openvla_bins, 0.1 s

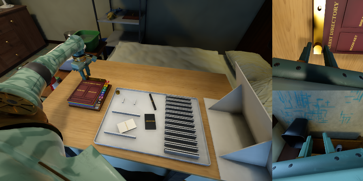R 313 914 374, 38 76 52, 4 -58 81, 30. L -312 -92 785, -1 69 72, -37 67 -64, 34. Base. Head 39 46. Camera 1360, 0 -70 -72

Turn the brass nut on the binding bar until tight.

128 128 128 128 128 128 69 128 128 128 128 96 96 78 128 128 128 128 128
